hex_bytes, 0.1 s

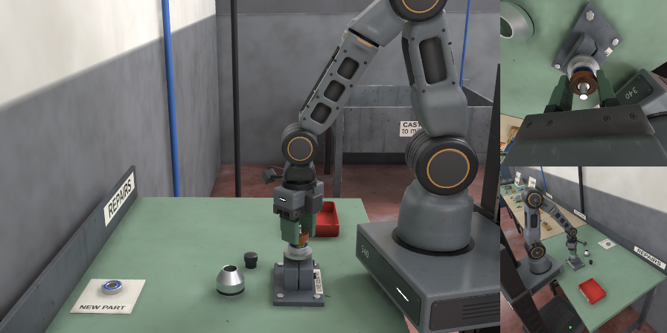R 91 479 1029, 0 100 0, 70 0 71, 41. Base. Camera 603, 0 31 95, 100 1 0

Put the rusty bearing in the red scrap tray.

7F98037F080580AAB4AC1800800800
